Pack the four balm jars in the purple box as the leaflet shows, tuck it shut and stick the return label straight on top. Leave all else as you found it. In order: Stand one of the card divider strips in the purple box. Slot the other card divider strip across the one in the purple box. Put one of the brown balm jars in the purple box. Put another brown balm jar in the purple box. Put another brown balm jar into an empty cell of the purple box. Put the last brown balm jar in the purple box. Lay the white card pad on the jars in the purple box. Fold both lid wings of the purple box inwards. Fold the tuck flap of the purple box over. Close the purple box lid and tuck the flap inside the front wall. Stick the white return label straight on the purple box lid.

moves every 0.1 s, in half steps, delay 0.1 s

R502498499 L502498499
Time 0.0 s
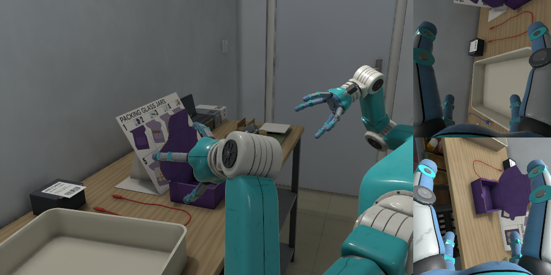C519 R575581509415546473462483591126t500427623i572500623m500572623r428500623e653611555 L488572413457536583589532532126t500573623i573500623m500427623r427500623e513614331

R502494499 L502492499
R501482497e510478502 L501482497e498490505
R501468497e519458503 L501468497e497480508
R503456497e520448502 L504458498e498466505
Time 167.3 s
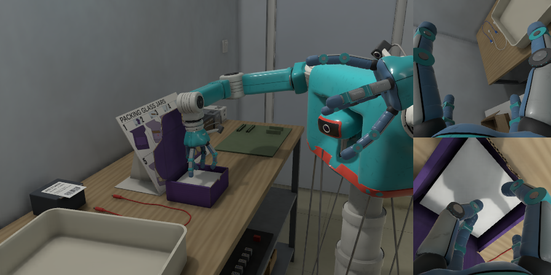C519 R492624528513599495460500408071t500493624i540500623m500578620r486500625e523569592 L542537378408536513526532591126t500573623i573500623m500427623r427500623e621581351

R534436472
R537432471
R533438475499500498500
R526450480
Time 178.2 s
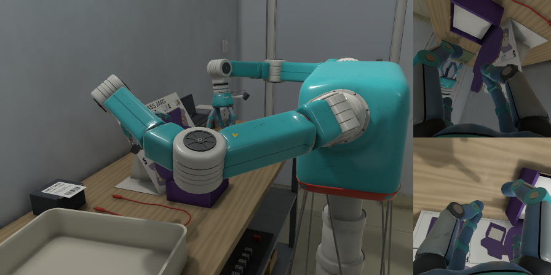C519 R513606576505599485420496440071t500493623i540500623m500578620r491500625e569563624 L457585483527573563442564450071t500507623i540500623m500422621r491500624e492567401

R469500505478466525500 L493524518
R465500504479464527500 L492532521
R465500504480464528500 L491536524
R464502507480464530500 L489538524
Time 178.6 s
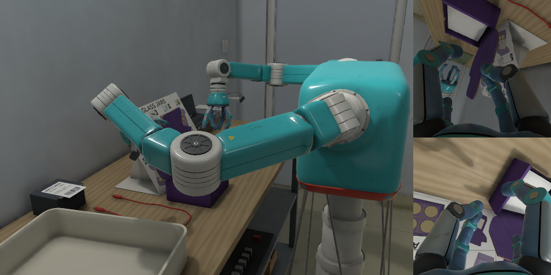C519 R505606576493595469441471425071t500493623i540500623m500578620r491500625e572569626 L455592488527573563442564450071t500507623i540500623m500422621r491500624e490571406

R465502509481466532500 L489536524
R463500510482466534500 L491534524
R461500510482466534500 L492532521
R459500511482468534500 L493528518
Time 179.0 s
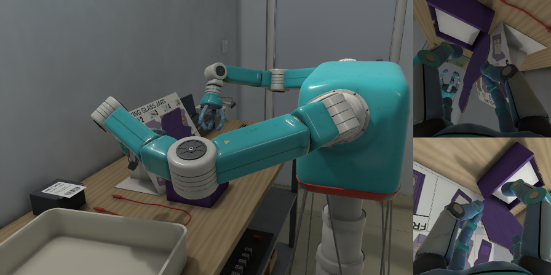C519 R496607578481586453472449419071t500493623i540500623m500578620r491500625e573575625 L452601493527573563442564450071t500507623i540500623m500422621r491500624e489575411

R456498510484472533500 L494522516
R464496507489478529500 L495516513
R473494503492484521500 L497512508
R486496502494492511500 L499506503
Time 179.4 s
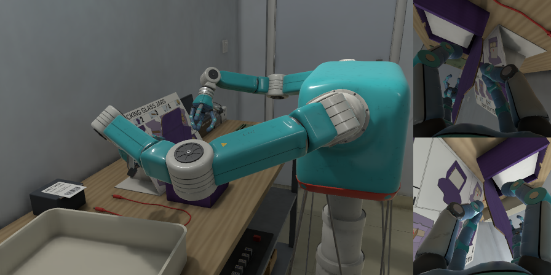C519 R487607580474575439500437422071t500493623i540500623m500578620r491500625e571580622 L451606497527573563442564450071t500507623i540500623m500422621r491500624e488577414

hold
hold
hold
hold
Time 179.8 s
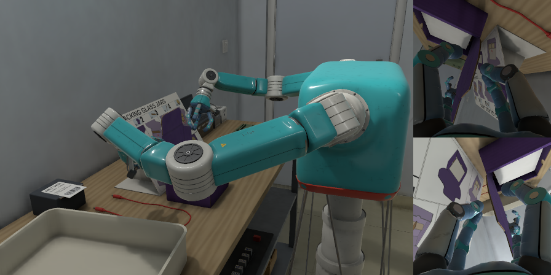C519 R486606580473573437504435424071t500493623i540500623m500578620r491500625e571580622 L450607497527573563442564450071t500507623i540500623m500422621r491500624e488578415

R493500479 L509496520
R485500461501498502500 L515494539500502500500
R480500454 L516494547e492494527
R480502454502500499500 L515492546
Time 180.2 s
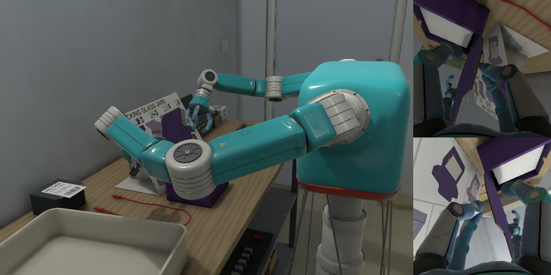C519 R483607574473573437505436424071t500493623i540500623m500578620r491500625e567581618 L452606503527573562442564450071t500507623i540500623m500422621r491500624e487577419

R485500454501502497500 L518492536498496496500
R490500461498506496500e486494487 L516494521496488491500
R501498473494520487500 L519496505493474483500
R516496487490534478500 L527496493490462476500
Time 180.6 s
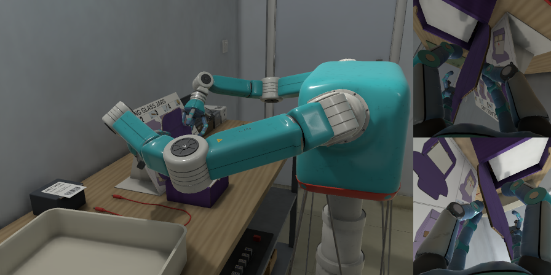C519 R480608566473573438499435424071t500493623i540500623m500578620r491500625e564580616 L455606509527573563449566445071t500507623i540500623m500422621r491500624e487577420

R528496488487542475500 L534496488491456474500
R532494484485544476500 L537494490493456475500
R532496479485546476500m500501500 L537496495493456475500
R530496474486546478500t500501499 L538496501494458476500m500499500
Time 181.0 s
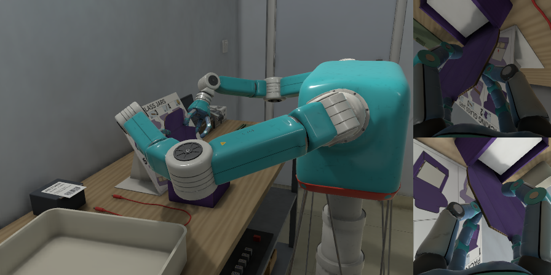C519 R485608563467573440465432436071t500493624i540500623m500577621r491500625e570581621 L462606508519573565482568429071t500507623i540500623m500423621r491500624e489577411

R523496468485542480500t500502498 L538494507497462477500
R517496464487538484500m500503499 L536496513500464480500t500498500m500497499
R509498461488534488500t500502498m500504499 L534498518500468485500m500499500
R505498461489530490500 L532498523501474487500t500497499e498494501
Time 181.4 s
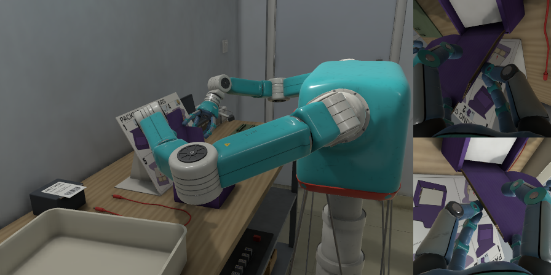C519 R490607556459572445439433458072t500493622i540500623m500578621r491500624e572582622 L469605509511572568514567427072t500507623i540500623m500421620r491500624e491576407

R500498461493524494500 L527496527501478493500m500502500e495490504
R496498465496518500500 L521496524502484499500t500500499
R500498491501502502500 L503496501502502504500t500501500m500501500
R504496520506484504500t500499501m500507495r505500497 L483496477500522509500r507500497
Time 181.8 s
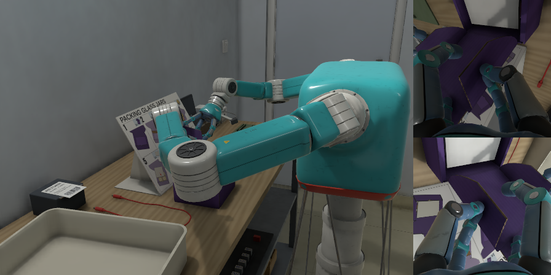C519 R490607550452571448432433471073t500494622i540500623m500580620r490500625e571583621 L473605514504571570526567430070t500506623i540500623m500423621r490500625e490574407

R503494542510472509500r507500495 L468494466499532513500r509500495
R504492550511468510500t500500501m500507495 L466492462500532515500r506500497
R512492554509476507500m500507495r503500499 L472492455501522513500r503500499
R521492550506486504500m500507495r501500500 L480492450501510506500r501500500
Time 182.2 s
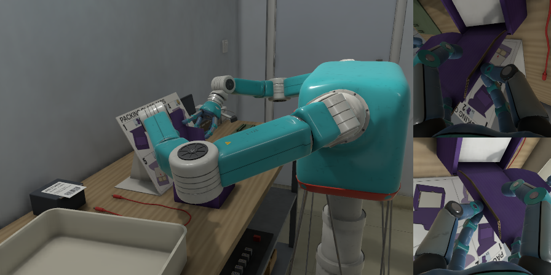C519 R491606559458572445444432453077t500493623i540500623m500583618r492500623e575581624 L467604506512572568504568427071t500507623i540500623m500422621r493500623e492574404

R527492543m500507495 L487492451499504503500
R527492536m500507495e534490524 L492492457
R518494523m500501499 L498496475
Rm500496502
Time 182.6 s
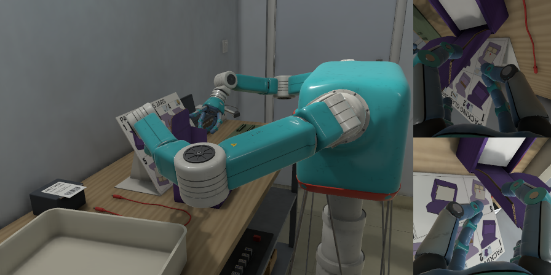C519 R496605568460573444446432450084t500493623i540500623m500590614r491500624e581579629 L464603496513573568501568427071t500507623i540500623m500422621r492500624e494573398

Rm500493504 L499498498
Rm500491505
Rm500493504 L503492501
L508468509495494493500
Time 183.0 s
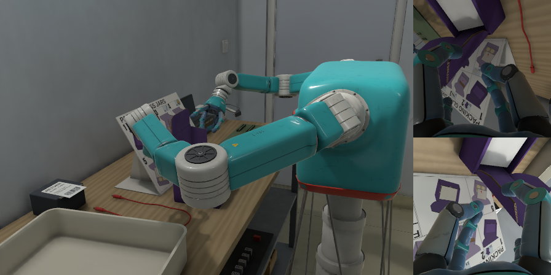C519 R496605568460573444446432450076t500493623i540500623m500582619r491500624e581579629 L464603496513573568501568427071t500507623i540500623m500422621r492500624e494573398

L513440520487486486500
L514416533481482482500
L515406544478480479500
L510414563478480479500
